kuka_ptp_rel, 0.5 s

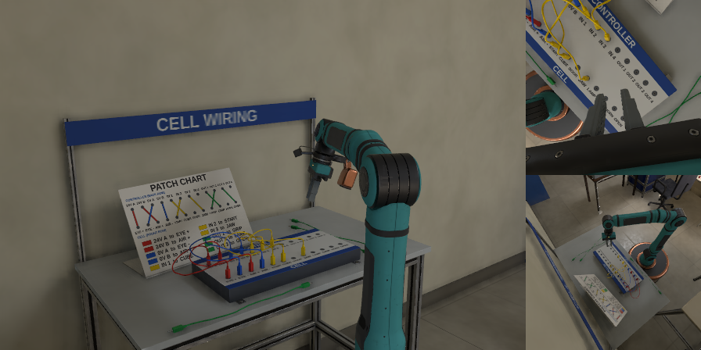R joints 30 -9 101 16 88 90, 532 -197 220, 14 24 -96, 86 -51 0, 23. Camera -681 878 694, 79 -57 -24, -59 -81 -2

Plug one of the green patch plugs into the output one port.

PTP_REL {A1 5.97, A2 2.47, A3 -2.24, A4 -20.66, A5 0.89, A6 8.43}
